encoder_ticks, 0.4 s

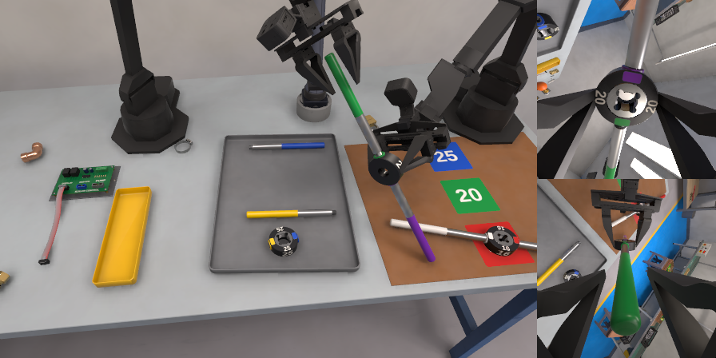R joints 63 10 68 -13 62 98, 339 -11 319, 46 47 -75, 38 66 65, 48. L joints 55 13 126 20 -51 -46, 405 78 186, 77 -63 2, 53 66 54, 59. Camera 839 -132 647, -67 -1 -75, 2 100 -2
2765,2167,2823,1901,2751,3165,48,2669,2193,3480,2274,1464,1529,59

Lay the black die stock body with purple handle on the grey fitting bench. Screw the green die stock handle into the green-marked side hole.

2765,2167,2823,1907,2744,2603,48,2669,2193,3480,2274,1464,1529,49
